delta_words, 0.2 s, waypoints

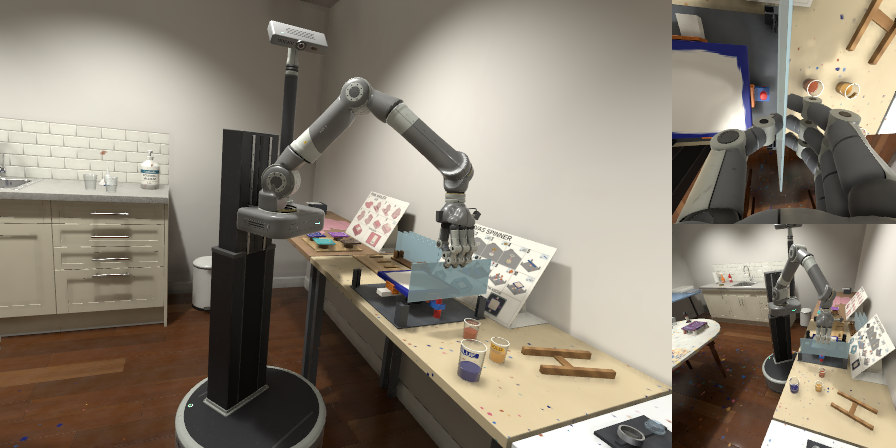R 390 306 1111, 8 99 -13, 38 -15 -91, 0, tips 0 -12 176, 30 10 178, 0 10 178, -30 10 178. Base. Camera 516, 2 20 98, 99 -10 0

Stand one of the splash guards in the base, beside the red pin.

R left 2 down 2 tipaway 1t500521489i500488495m500488495r500490496 B501500500
